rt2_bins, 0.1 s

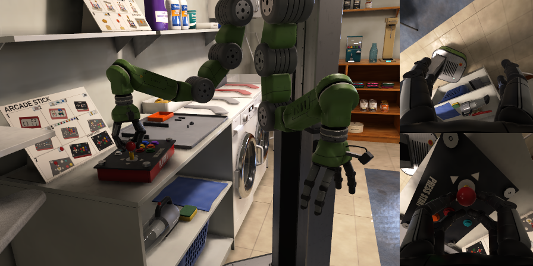R 531 -74 104, 0 0 -100, 98 21 0, 33, tips 18 -24 146, 18 25 147, -18 9 142, -18 -9 142. L 86 439 75, 0 0 -100, 92 39 0, 126, tips 18 74 147, 18 -74 147, -18 -74 147, -18 74 147. Base. Camera 568 1068 477, -24 -93 -29, -96 27 -5

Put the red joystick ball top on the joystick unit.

0 131 129 128 128 128 170 171 128 128 128 128 128 128 128 133 130 128 123 130 128 128 128 128 128 128 0 128 128 128 128 128 128 128 128 128 128 128 128 128 128 128
